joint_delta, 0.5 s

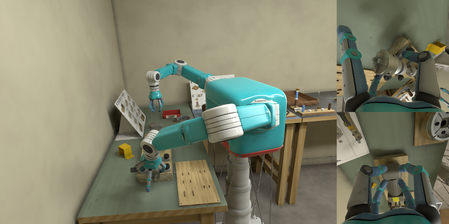R joints 95 84 -82 114 -72 87 110, 404 -335 200, -1 0 -100, -49 87 0, 38, tips 0 -26 123, 26 0 123, 0 26 123, -26 0 123. L joints 97 61 -106 99 -56 38 27, 499 167 96, 11 -49 -87, 97 -14 20, 67, tips 0 34 122, 95 0 110, 0 -47 123, -97 0 108. Torso joints 458. Base. Camera 501 958 634, -12 -93 -33, -98 16 -8

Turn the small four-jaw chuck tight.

R499501500501500499500499t500500500i500500500m500500500r500500500 L489499440552453411528496t500505501i502500498m500510499r500500500 B500500500
